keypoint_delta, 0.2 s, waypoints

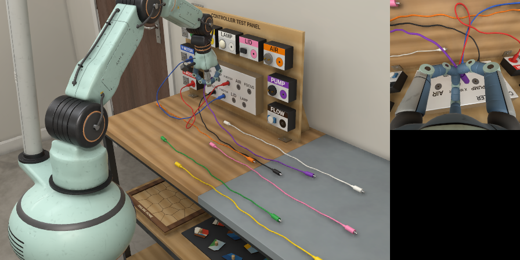R 10 662 1656, 9 98 18, -3 -18 98, 0, tips 0 1 131, 9 6 131, -8 6 131. Base. Camera 828, -3 45 89, 100 7 0

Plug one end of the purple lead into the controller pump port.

R466512526511502488528493514t500517484i478487478m521486478 B500500500
